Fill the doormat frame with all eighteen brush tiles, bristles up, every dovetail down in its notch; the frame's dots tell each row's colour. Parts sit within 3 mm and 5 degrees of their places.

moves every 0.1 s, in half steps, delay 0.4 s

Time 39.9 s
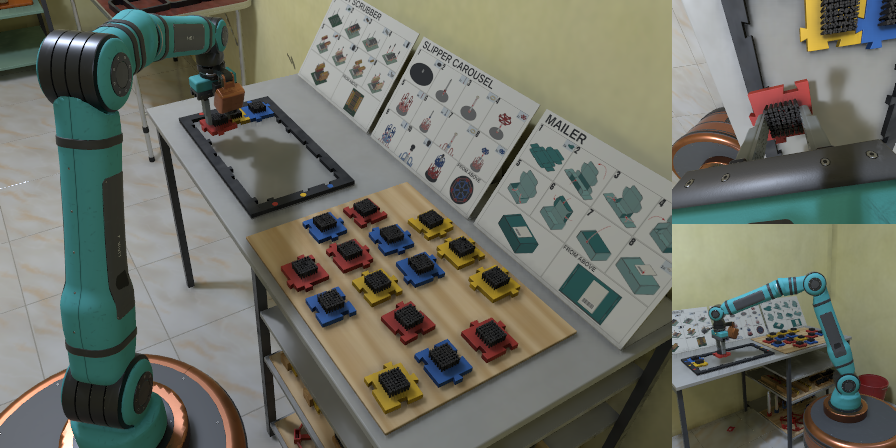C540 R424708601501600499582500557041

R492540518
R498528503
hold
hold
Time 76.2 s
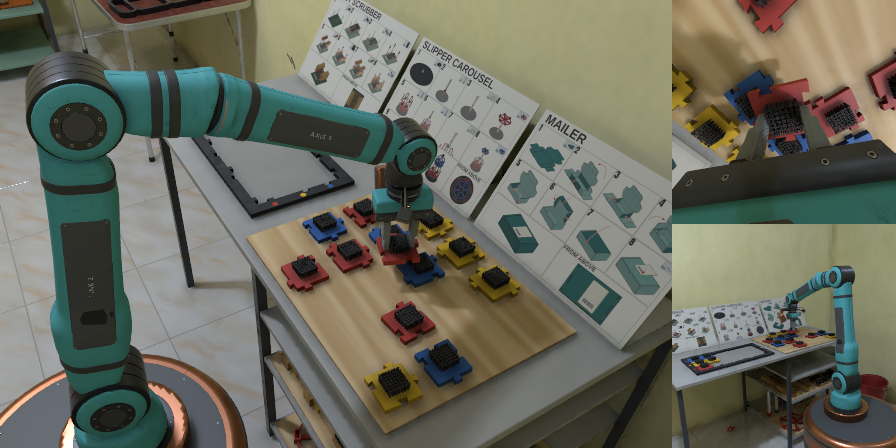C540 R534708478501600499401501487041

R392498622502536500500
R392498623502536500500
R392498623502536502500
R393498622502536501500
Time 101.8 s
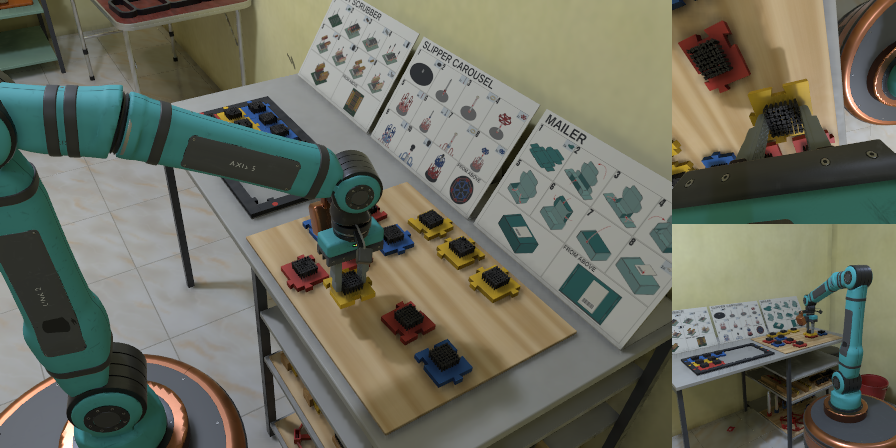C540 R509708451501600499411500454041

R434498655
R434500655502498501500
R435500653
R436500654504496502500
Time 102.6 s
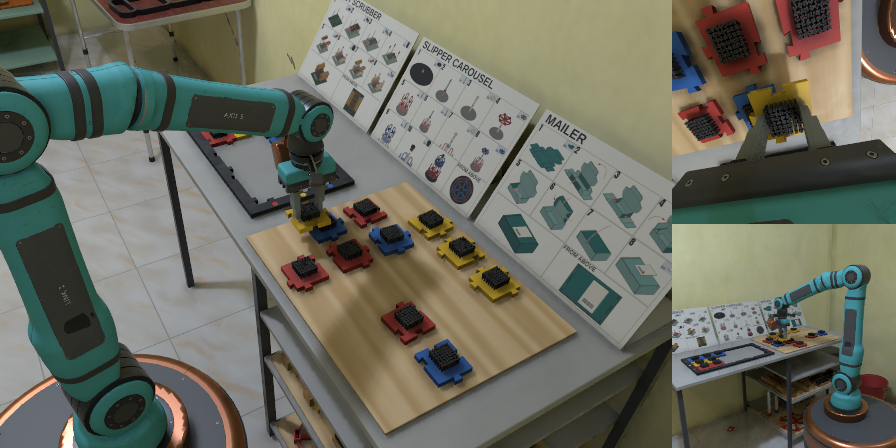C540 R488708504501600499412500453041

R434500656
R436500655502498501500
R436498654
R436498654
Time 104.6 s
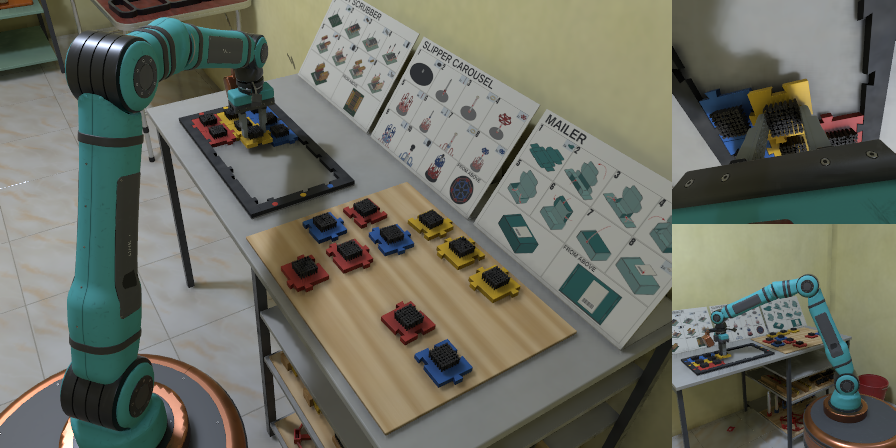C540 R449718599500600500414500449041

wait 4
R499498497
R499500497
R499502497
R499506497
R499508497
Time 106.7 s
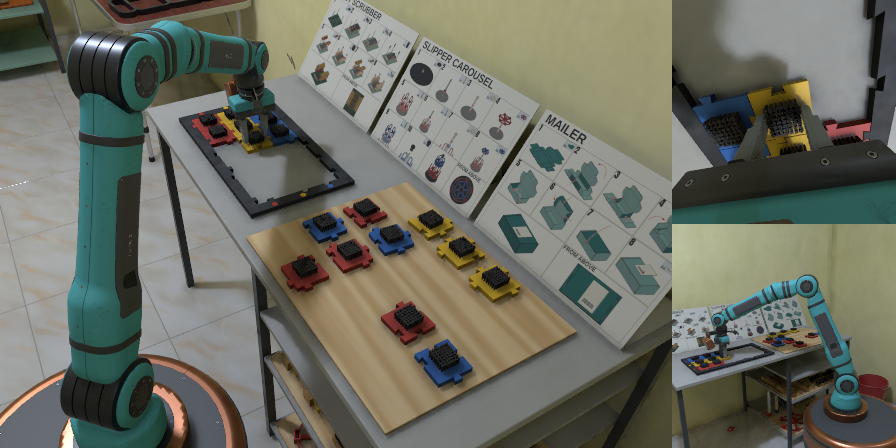C540 R449722598500600500414500449044

R500458496
R514440471
R534436439
R554448400
R568464375
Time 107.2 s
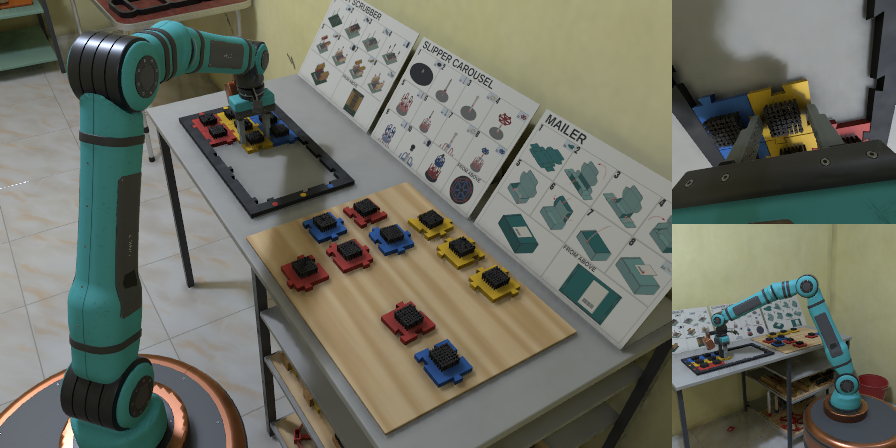C540 R449721598500600500414500449058

R575482361
R578492355
R579496354
R579498354
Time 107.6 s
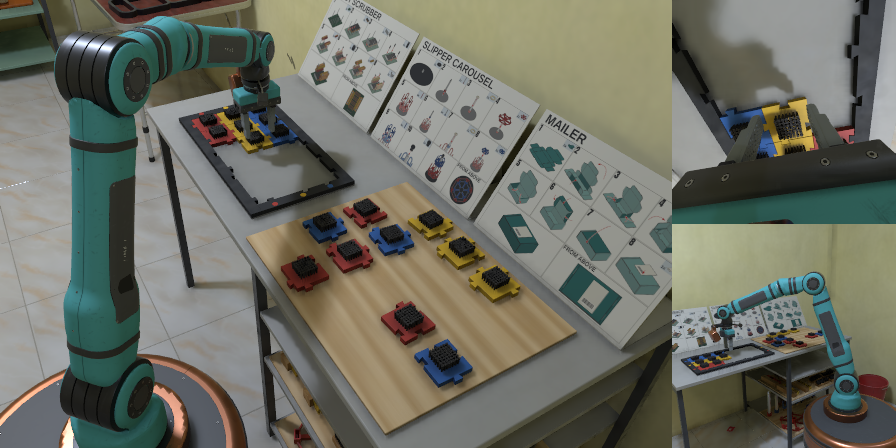C540 R455712587500600500414500449058

R579498354
R578498355
R578498355
R579498354
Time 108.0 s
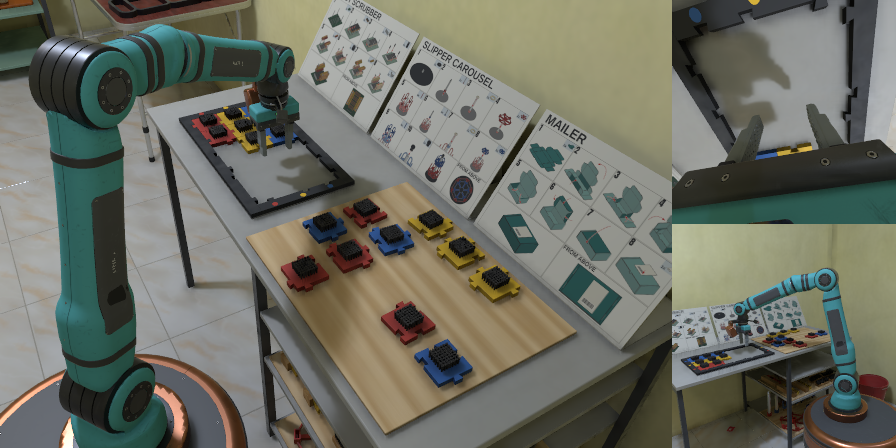C540 R467710566500600501414500449058

R579498354
R579498354
R579498354
R578498355
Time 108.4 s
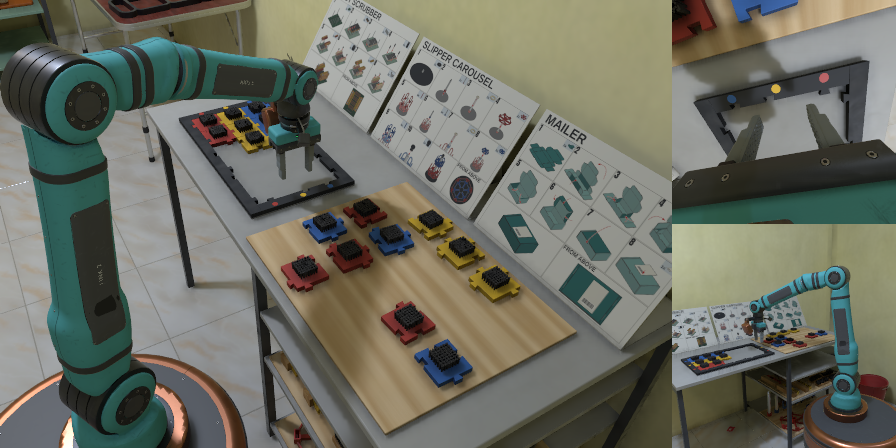C540 R482710539499600501414500449058

R575500363498498499500
R568502375
R559504391
R549506406
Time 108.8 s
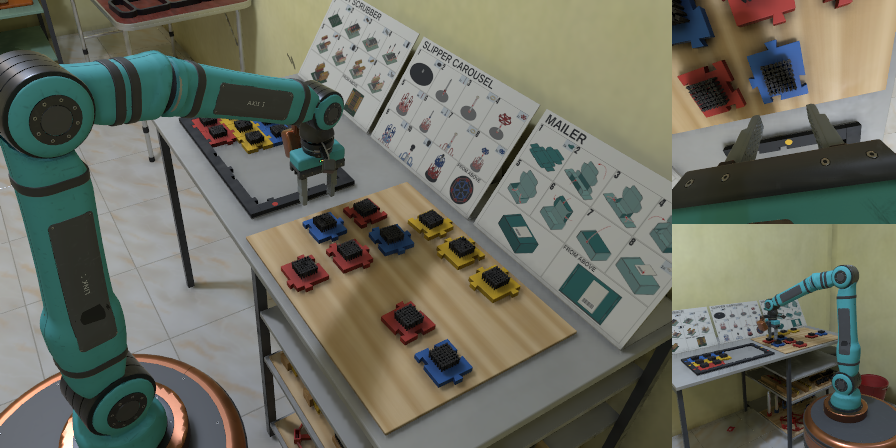C540 R495710514499600501414500449058

R540510426
R530514446
R518512466
R508508484
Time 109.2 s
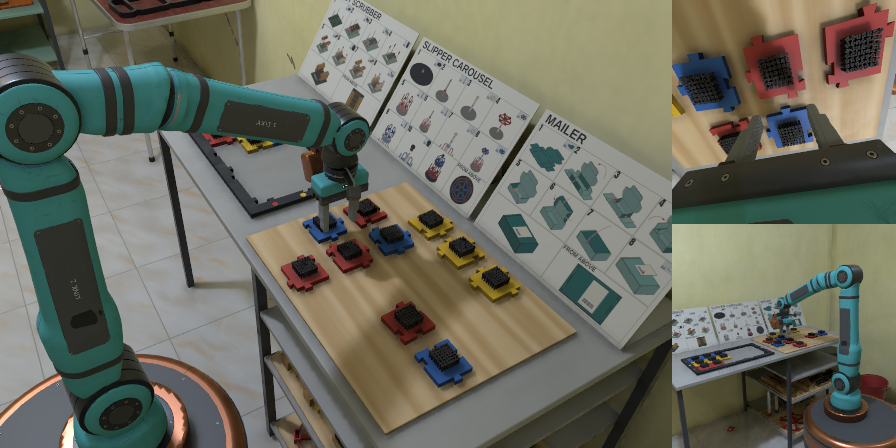C540 R507711494499600501414500449058

R501502494
hold
hold
hold
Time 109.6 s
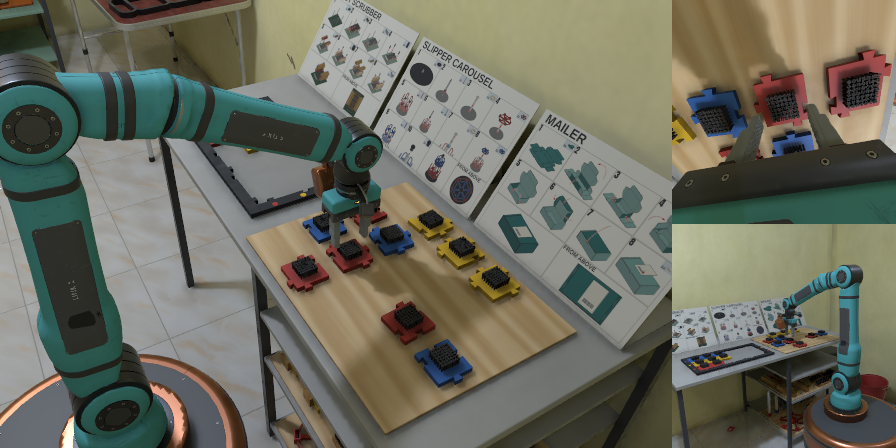C540 R512713485499600501414500449058

hold
R497498501
hold
hold
R497498501
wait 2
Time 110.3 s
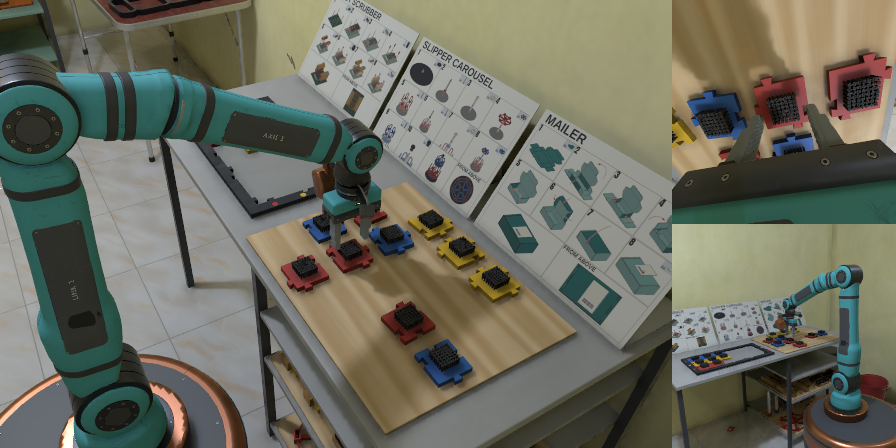C540 R512713485500600500414500449058

hold
R500516500
R500534500
R500542500
R498536499
R498520499
hold
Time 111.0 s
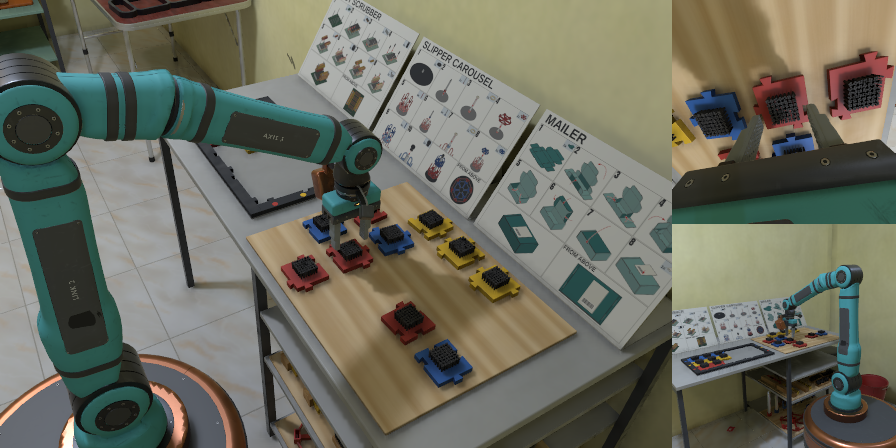C540 R512714485500600500414500449058

hold
R498498499501500498460
R498498499500500500460
R498498499500500500460
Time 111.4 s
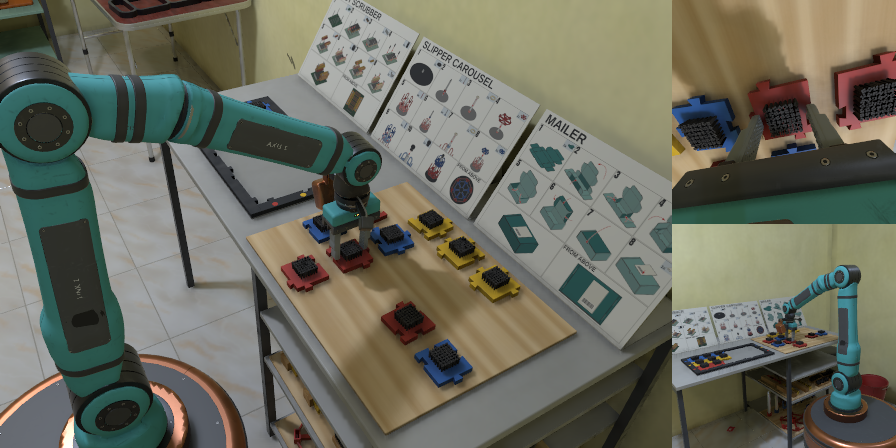C540 R512721485500600500414500449058

R498498499500500500490
R498498499500500500490
R498498499500500500490
hold
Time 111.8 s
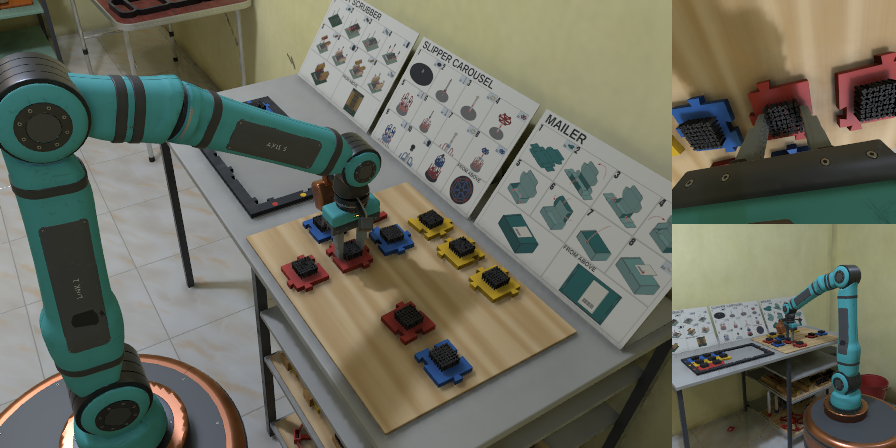C540 R512721485500600500414500449041

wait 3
R497474501
R492450509500504500500
R471430536500512500500
R446430568500522500500
R421448603500534500500
R406468620500548500500
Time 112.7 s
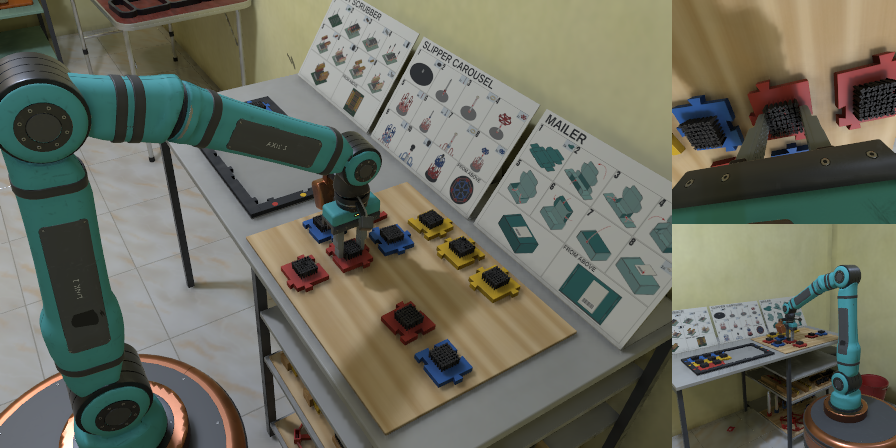C540 R512719485500600500414500449041

R398484632500558500500
R395492634502562501500
R395498636502564501500
R394500634502566500500
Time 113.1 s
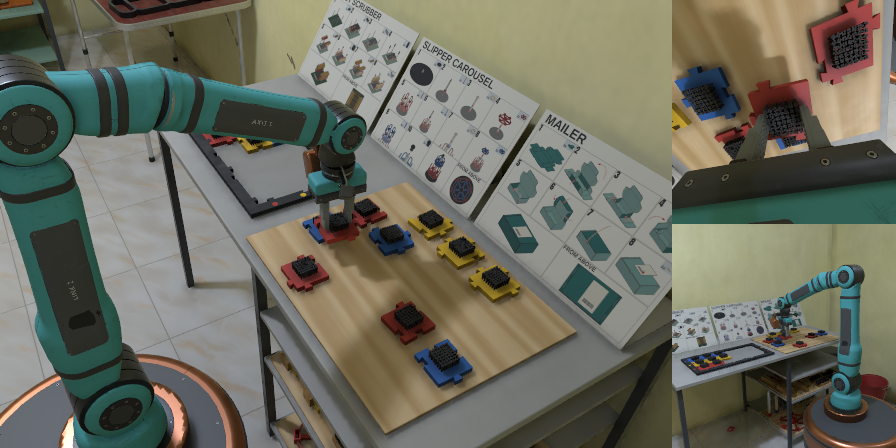C540 R503709497500600500408500462041

R396500635502566500500
R395498635502566502500
R396498636502566502500
R395500636502566502500
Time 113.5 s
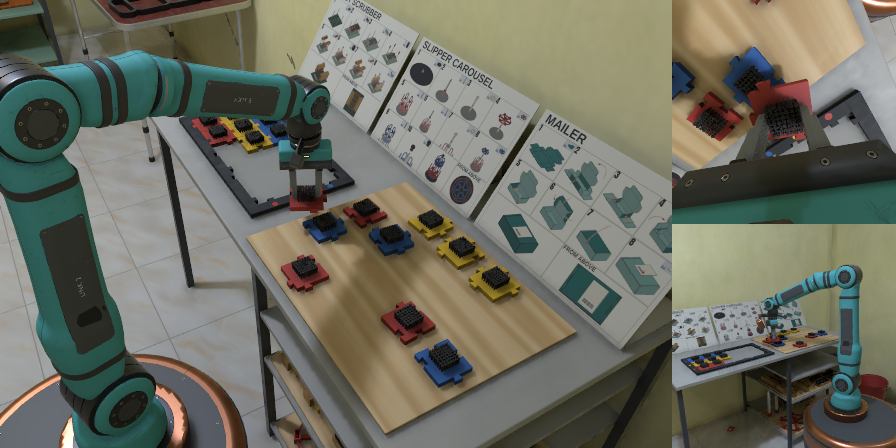C540 R485708520501600499400501498041

R395500636503566501500
R394498635503566501500
R394498634503566501500
R398500633501564502500
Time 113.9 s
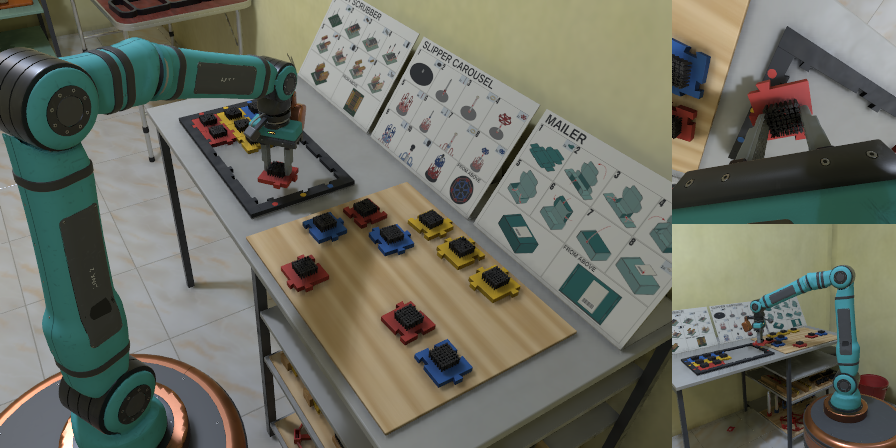C540 R468708543500600499407501536041

R404506625501556502500
R413512614501546501500
R427524593502532501500
R445536571502518501500
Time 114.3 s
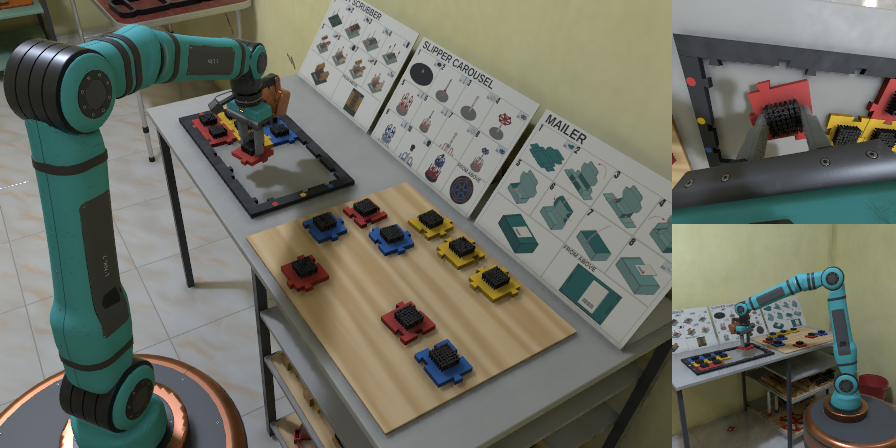C540 R452708563501600500424501565041

R466546542502508501500
R484544518
R495530504
hold
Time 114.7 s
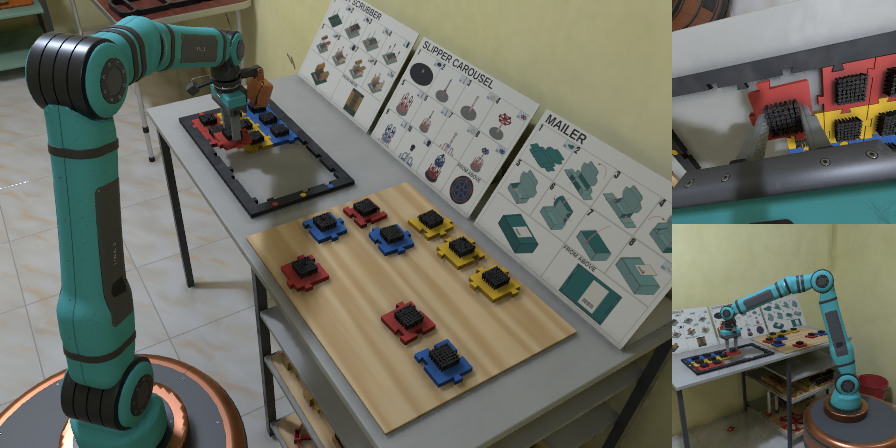C540 R436711585500600499447501585041

hold
hold
hold
hold
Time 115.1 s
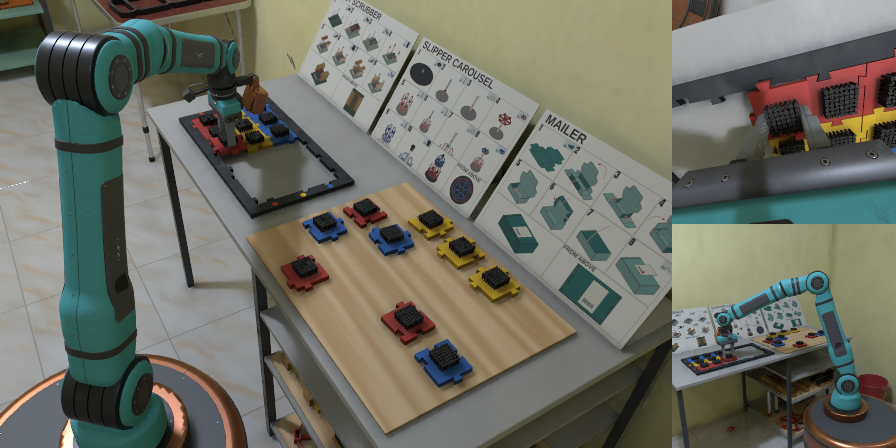C540 R433718589500600500449500586041

hold
R502496497
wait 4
R499498497
R500502496
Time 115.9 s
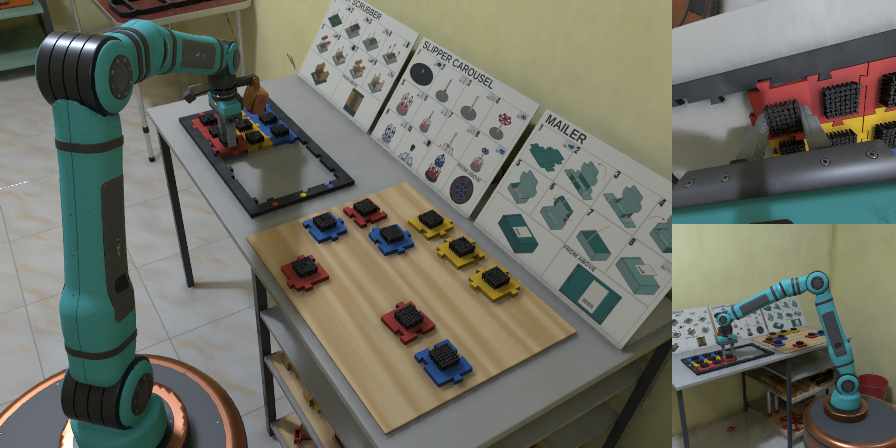C540 R433718589500600500449500586041

R500506496
R499508497
R499510497
R499512497
R501514498
R501518498501500498500
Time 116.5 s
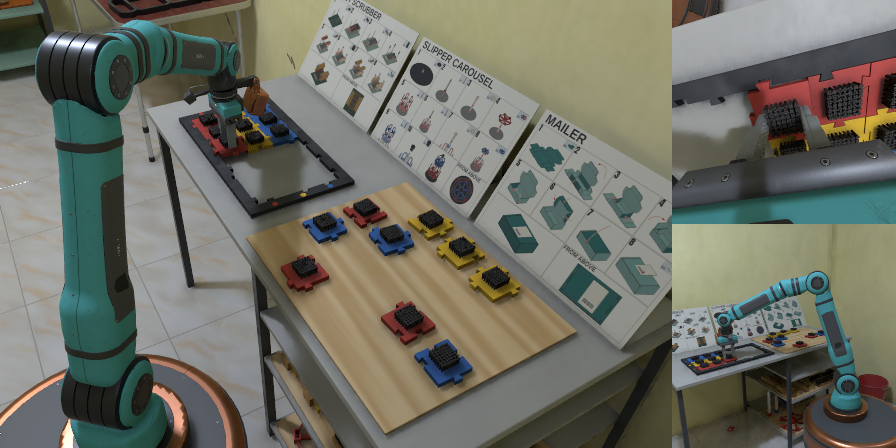C540 R433719589500600500449500586041

hold
hold
hold
R499496497500500500500
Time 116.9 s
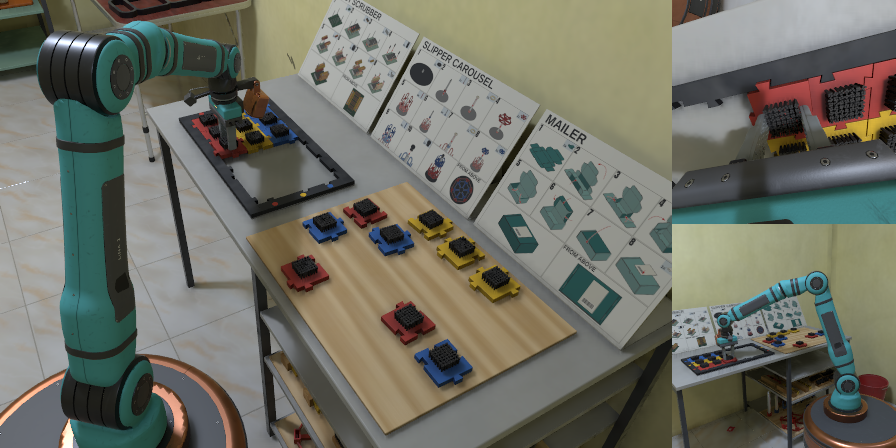C540 R433720589499600500449500586041

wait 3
R501496498500500500517
hold
hold
R499498497
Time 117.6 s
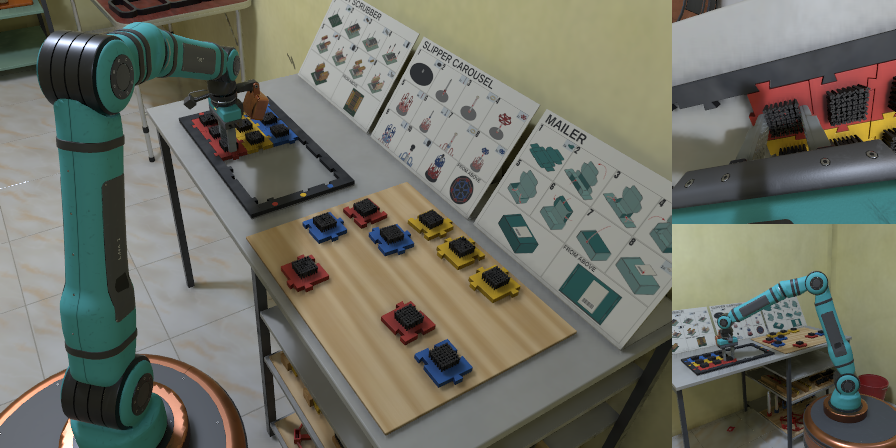C540 R433722589500600501449500586041

R499492497
R500472496
R509452484
R532438456
R558442425
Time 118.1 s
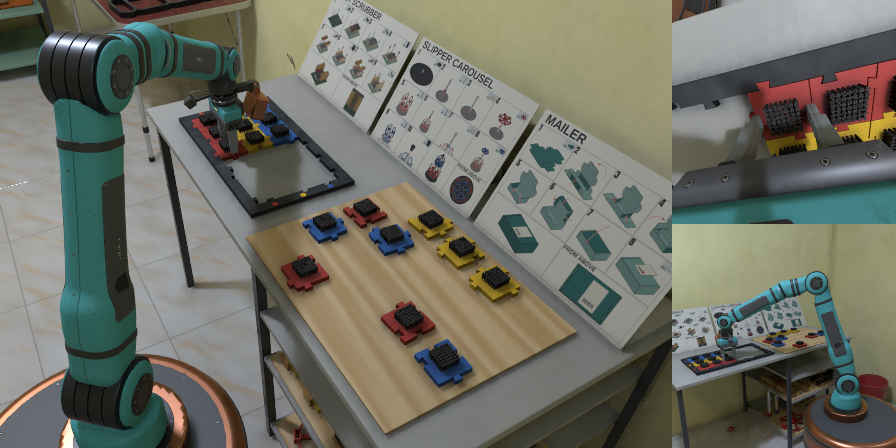C540 R433722589500600500449500586058

R582456395
R596474380
R601488371498498499500
R602494370
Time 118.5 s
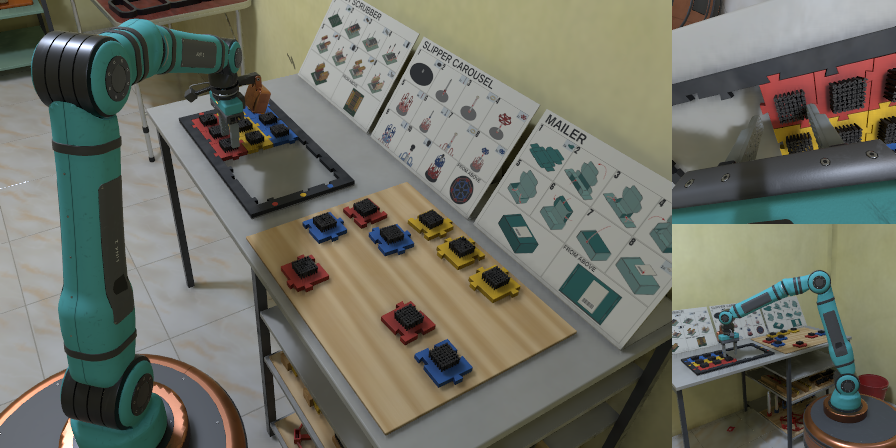C540 R436715585500600501449500586058

R603496368498498499500
R604498369
R604498369
R602498368
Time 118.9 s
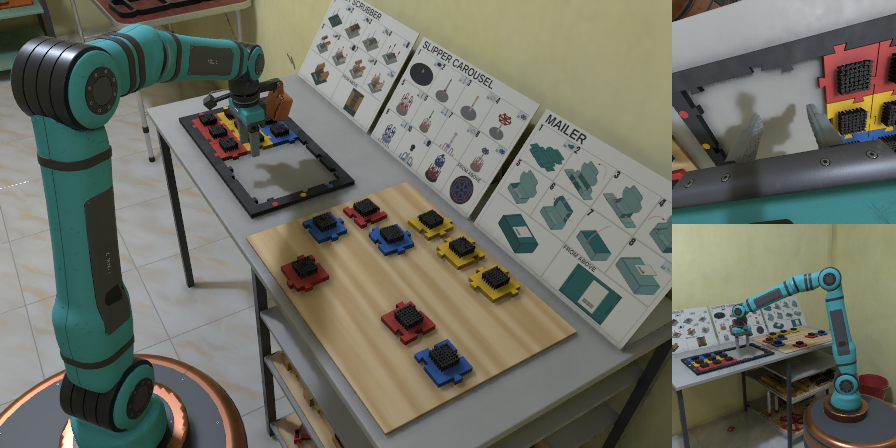C540 R452710565500600501449499586058

R603498368498498499500
R600500371
R596500380
R584502392
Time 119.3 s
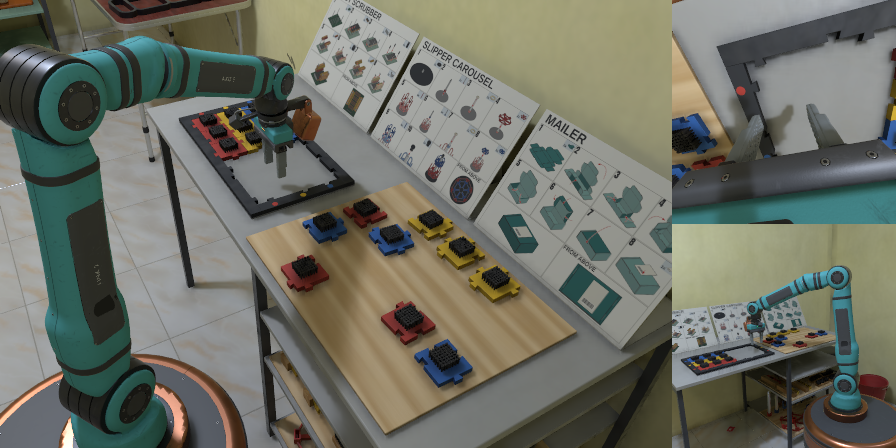C540 R470710543500600501448499586058

R572504408
R559508423499498497500
R545512441
R531514458
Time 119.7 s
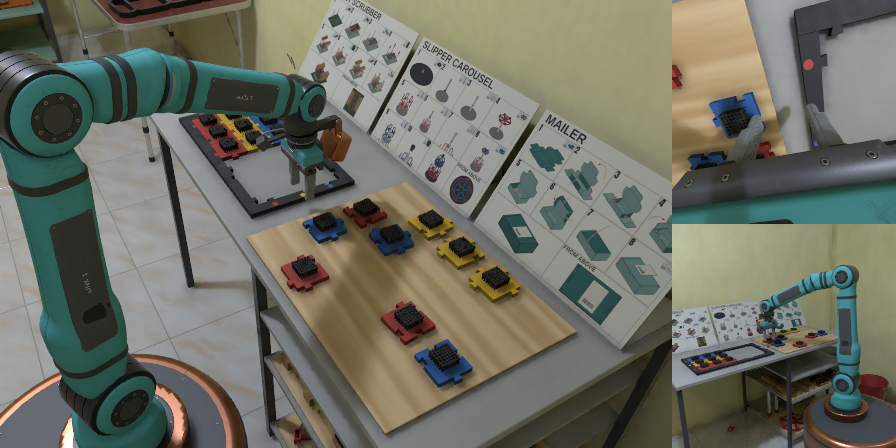C540 R485710524499600500448499585058

R516510477
hold
hold
hold
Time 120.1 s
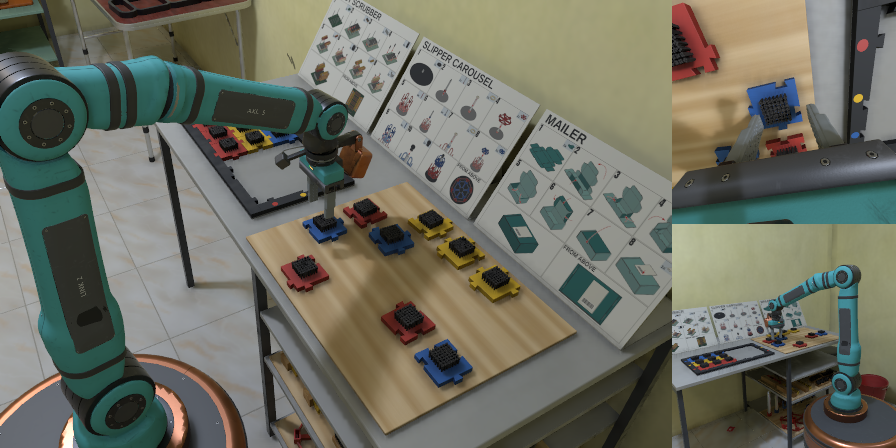C540 R497712510500600501447499585058

hold
hold
R499498502
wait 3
R498516499
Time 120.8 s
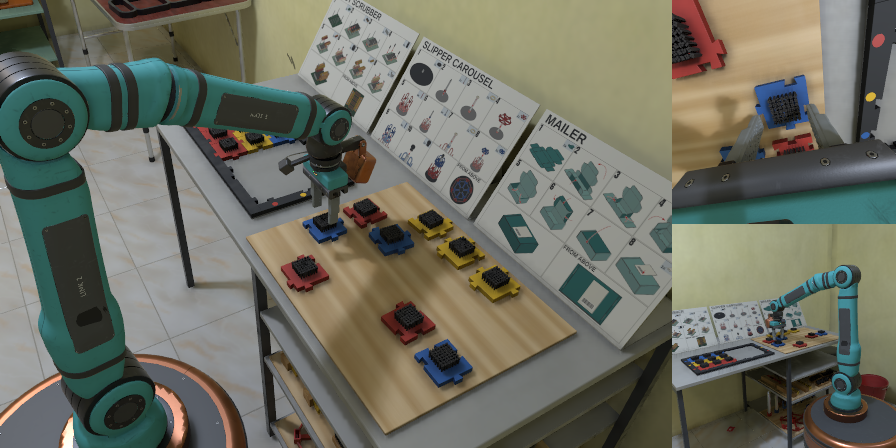C540 R498713508500600500447500585058

R498534499
R498542499
R498536499
R498522499
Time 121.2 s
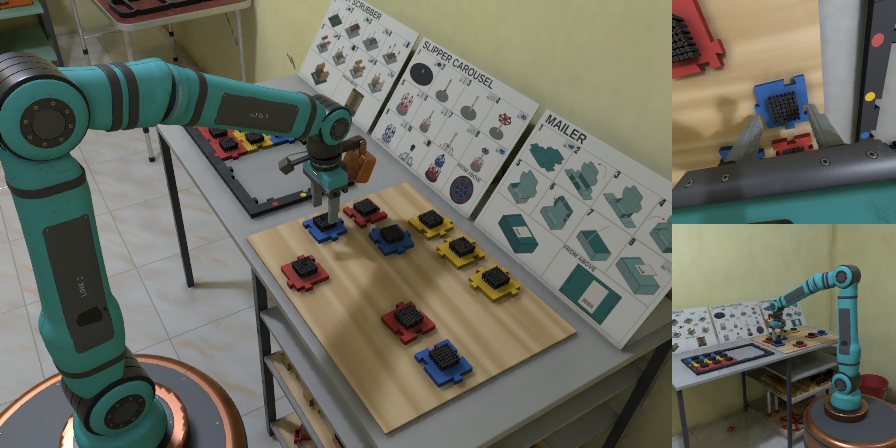C540 R498714508501600500447500585058

hold
hold
R498498499500500500460
R498498499500500500460
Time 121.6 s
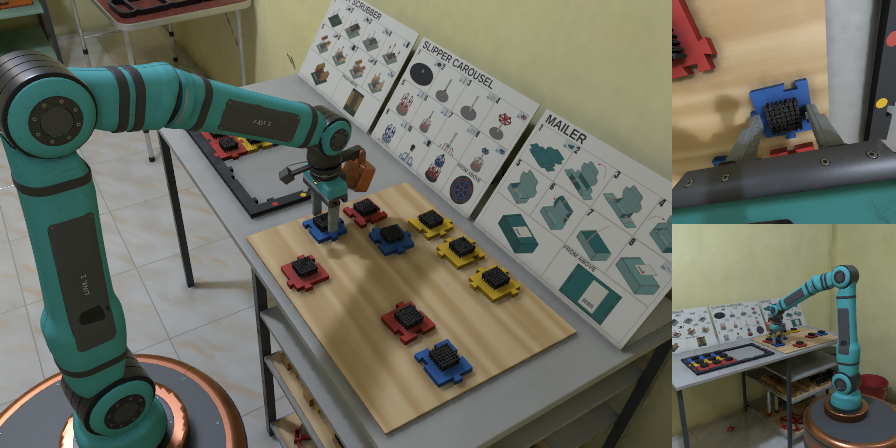C540 R498720508500600500447500585058

R498498499500500500460
R498498499500500500460
hold
hold
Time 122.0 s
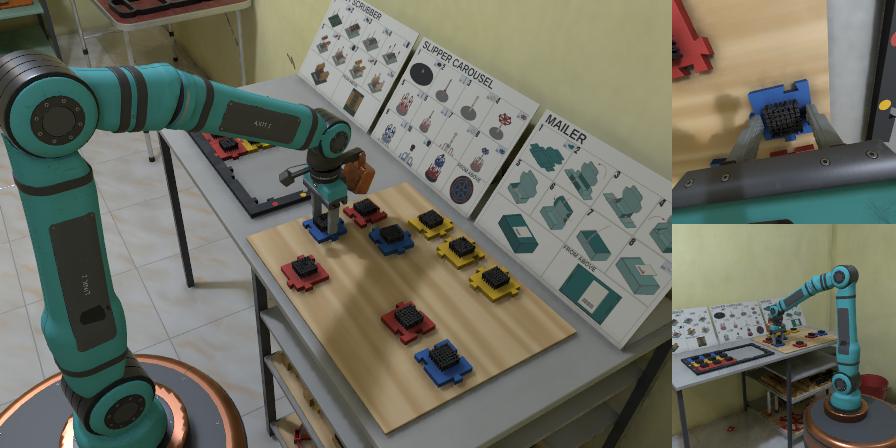C540 R498721508500600500447500585046

R499474502
R496450510
R487432544
R475432581
R464448622
R459468646500502500500
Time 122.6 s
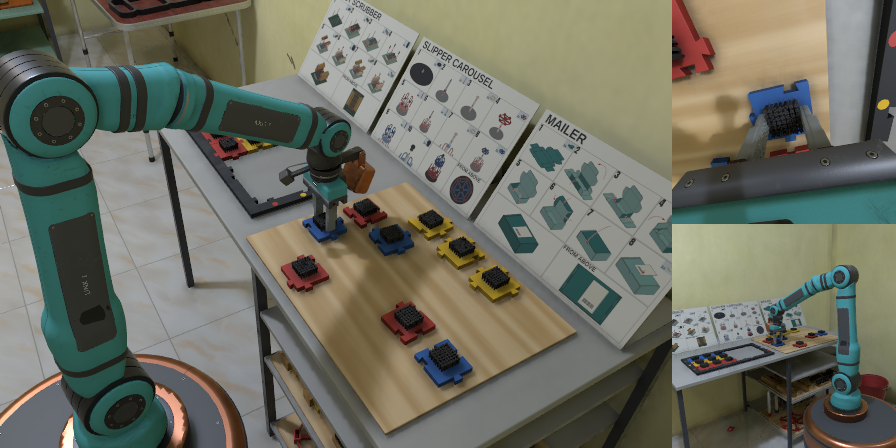C540 R498720508500600500447500585041

R454484657
R454494662502502501500
R453496661
R452498663502502501500
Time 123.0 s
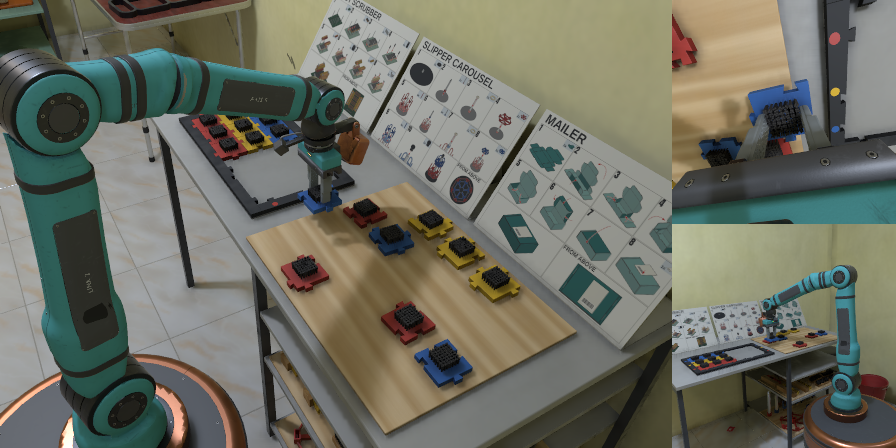C540 R494709523501600499447501585041

R453498661502502501500
R455502660502502501500
R457506649502502501500
R460512637
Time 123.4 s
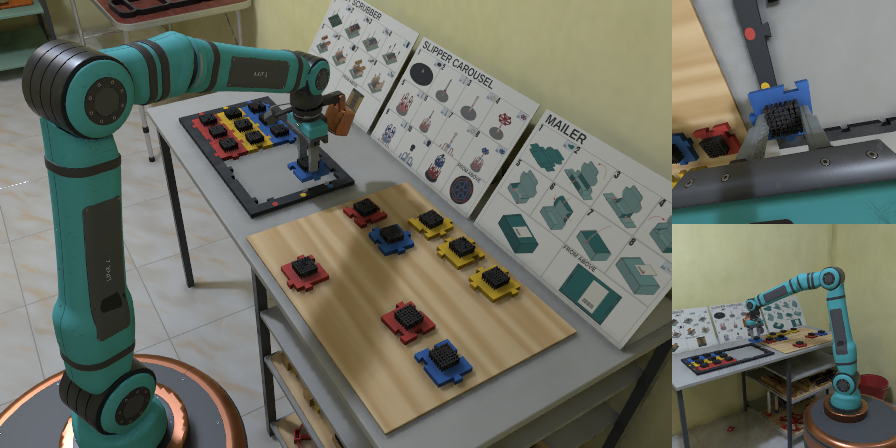C540 R487708550501600499448501585041

R469524612
R477536586
R487544550
R494542522
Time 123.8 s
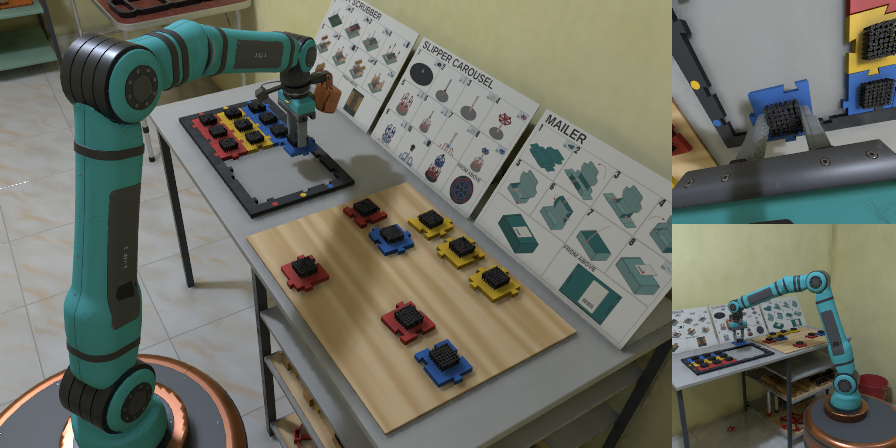C540 R480708574501600499449501586041

R498528503
hold
hold
hold
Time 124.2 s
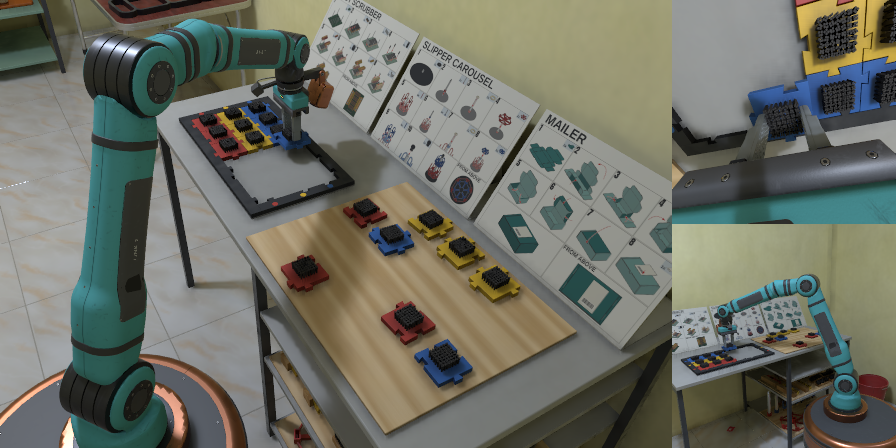C540 R475715592500600499449501586041

hold
hold
hold
R502496497
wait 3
R499498497
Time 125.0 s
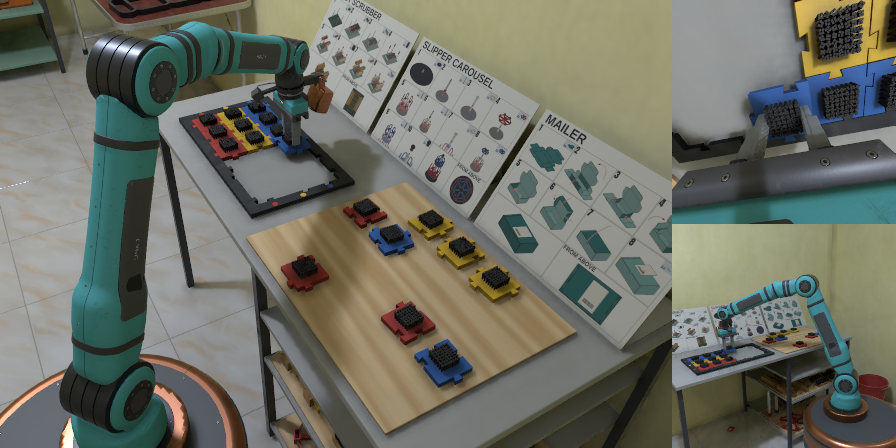C540 R475718592500600500449500586041

hold
R499502497
R499504497
R499508497
R499510497
R499512497
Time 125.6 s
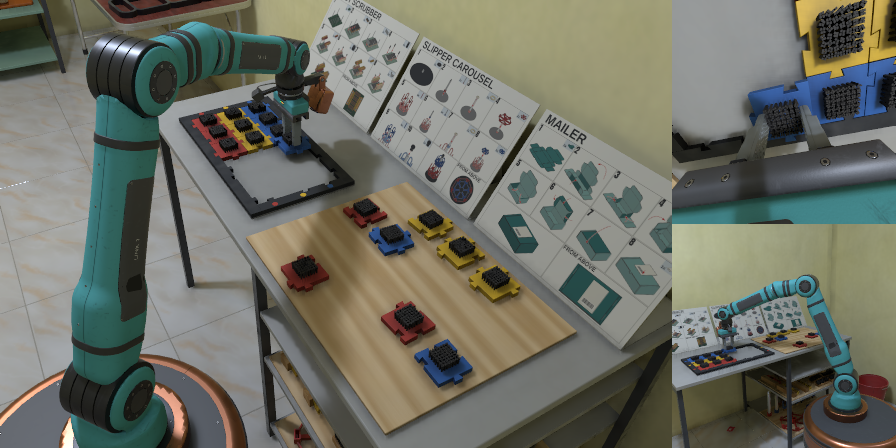C540 R475718592500600500449500586041

R499512497
R501512498500502500500
R501508498
hold
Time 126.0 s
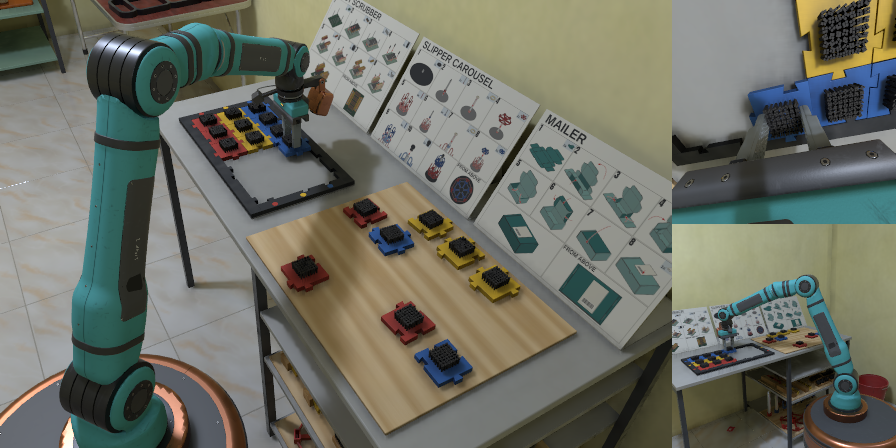C540 R475720592500600500449500586041

hold
R499500497500500500517
hold
hold
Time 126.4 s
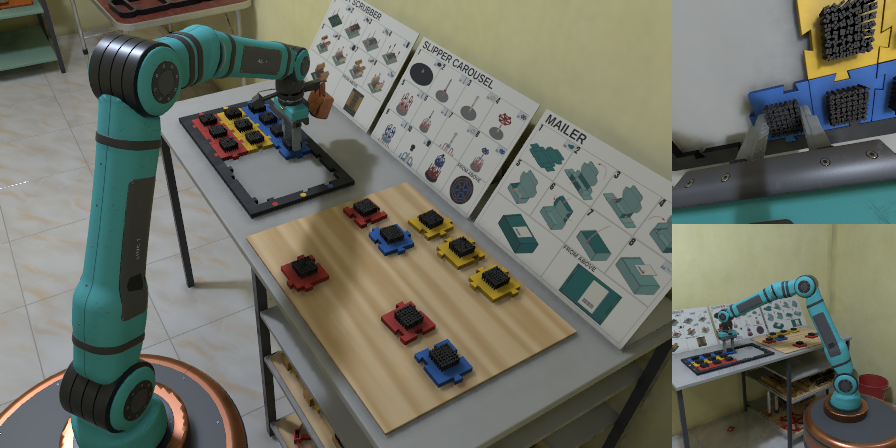C540 R475722592500600500450500586041

hold
R499492497
R502472497
R508452491500498500500
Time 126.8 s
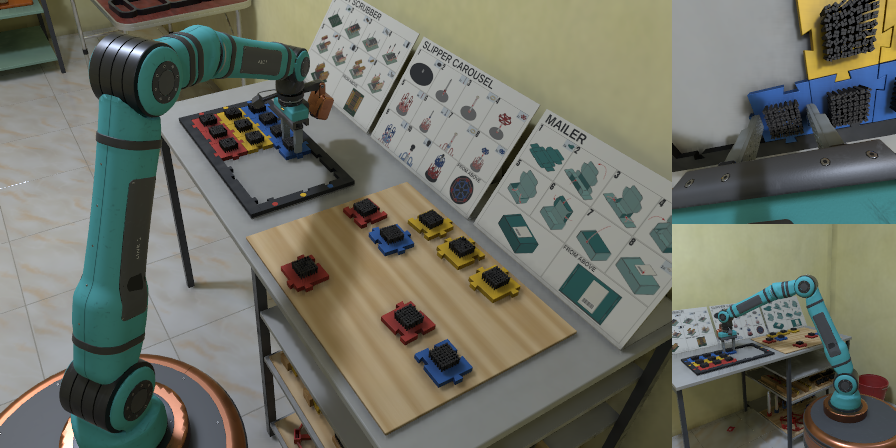C540 R475723592500600500450500586058

R531438467500494500500
R558438437500486500500
R583452408502478501500
R599470392500468500500
R606486383500458500500
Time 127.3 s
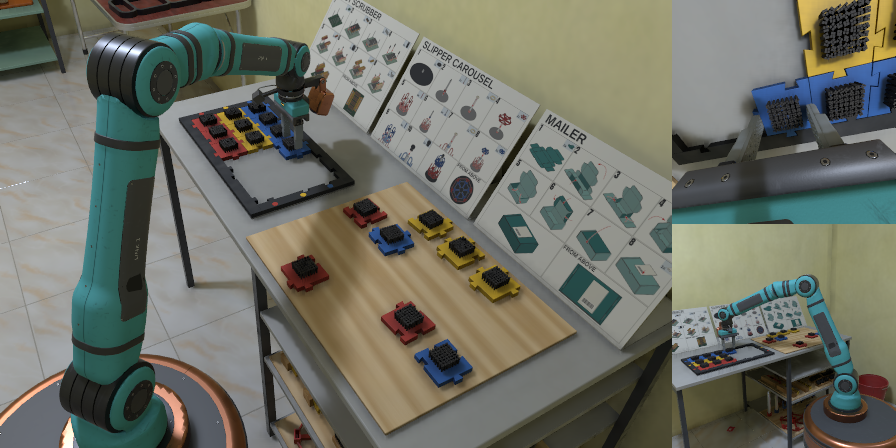C540 R476718591500600500449500586058

R609494382500450500500
R610496381500448500500
R609496380499446499500
R611496380499446498500
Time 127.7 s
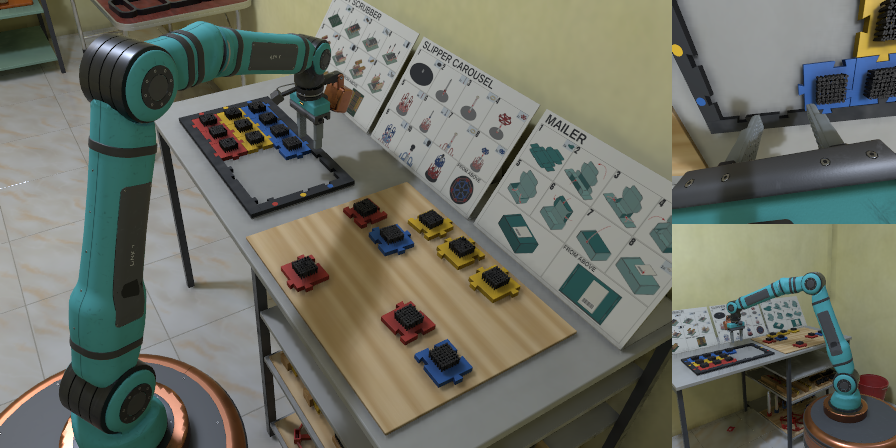C540 R487711578500600500440500580058

R611498380499446498500
R610498380499446498500
R610498380499446498500
R610498381499446498500
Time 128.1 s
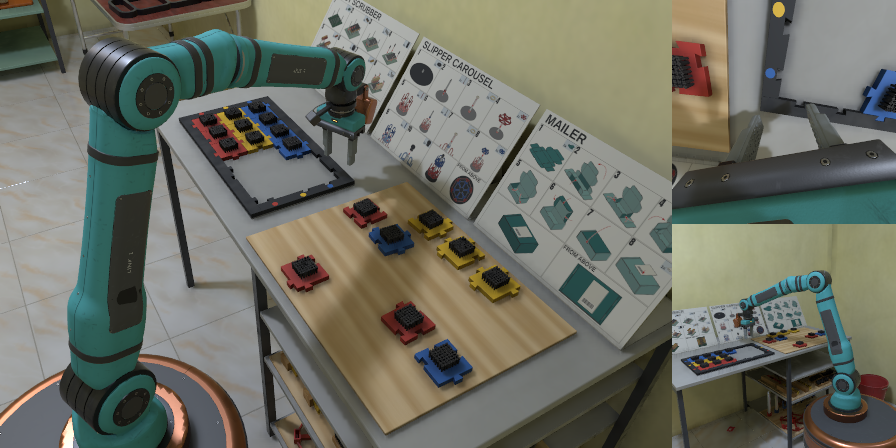C540 R509710556500600500416499555058

R610498382499446498500
R609498382500446498500
R609498382500446498500
R610498382498446500500
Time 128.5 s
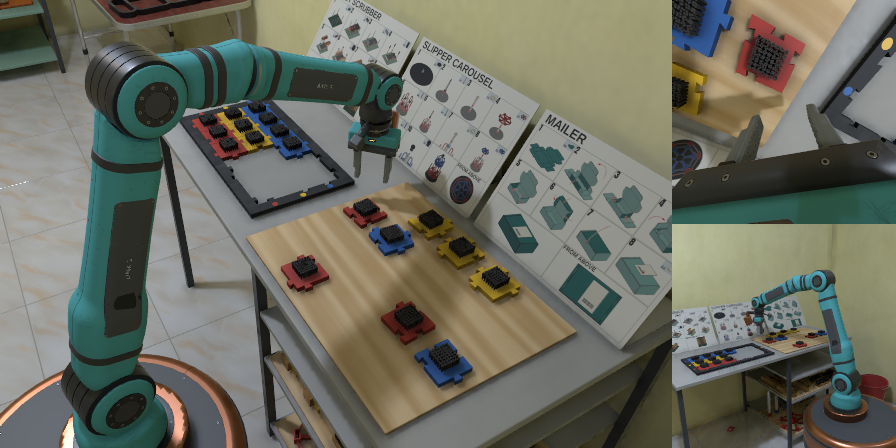C540 R528710536500600500403500525058

R607498385498448500500
R600500394498448500500
R589500403498450498500
R577504419499456498500
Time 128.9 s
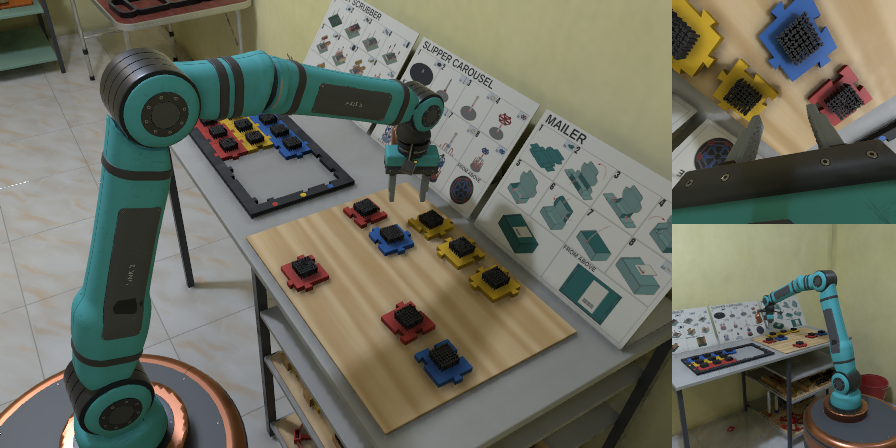C540 R546710516500600501400500493058

R564506433499464497500
R547510451498474499500
R531512464498484499500
R518510480
